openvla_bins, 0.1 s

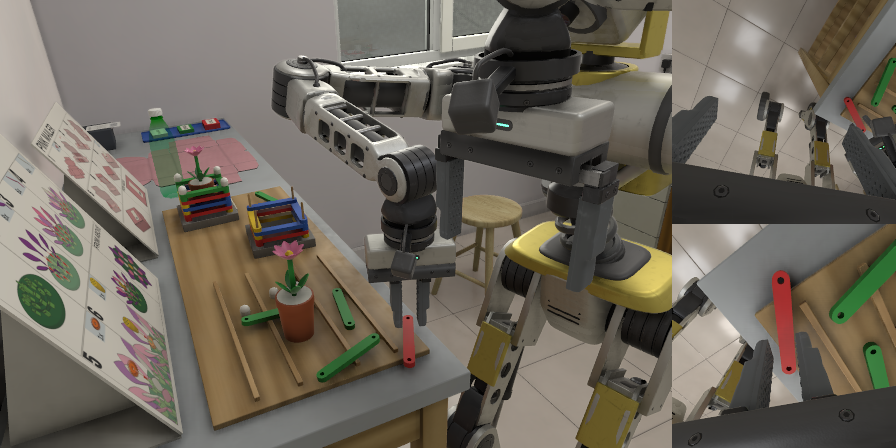R 102 127 681, 7 90 44, -100 8 0, 21. L 143 18 406, 7 90 43, -62 -30 72, 110. Base. Camera 1355, -7 -90 -43

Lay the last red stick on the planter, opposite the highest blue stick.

128 128 128 128 134 131 50 128 128 128 128 128 128 255 128 128 128
